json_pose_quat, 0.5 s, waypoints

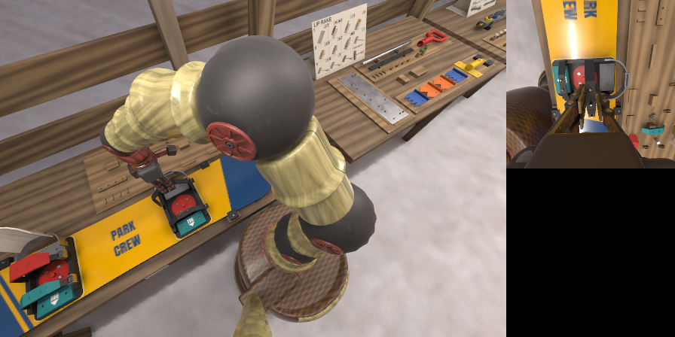R 443 230 207, 1 -1 -100, 100 -8 1, 18. Base. Camera 27 156 865, 38 -29 -88, -59 -81 0
{"arm": {"position": [0.443, 0.230, 0.207], "rotation": [0.005, 0.735, 0.678, 0.001], "gripper": 0.018}, "base": [0.000, 0.000, 0.000]}

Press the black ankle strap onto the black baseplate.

{"arm": {"position": [0.442, 0.230, 0.177], "rotation": [0.004, 0.735, 0.678, 0.003], "gripper": 0.000}}
